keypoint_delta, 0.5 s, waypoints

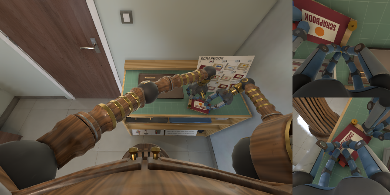R 480 806 386, -71 65 -28, 17 54 83, 17, tips 0 -18 179, 18 -1 179, 0 18 179, -18 0 179. L 374 800 467, 0 100 0, -69 0 -73, 6, tips 0 12 176, 14 0 177, 0 -14 177, -15 1 177. Base. Camera 849, 0 87 50, 100 0 0

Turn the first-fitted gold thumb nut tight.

R499507499498495494501504507i500500500m494508504r485512506 L501503500496500522500500478t500489494i481500488m500519488r520499488 B500500500
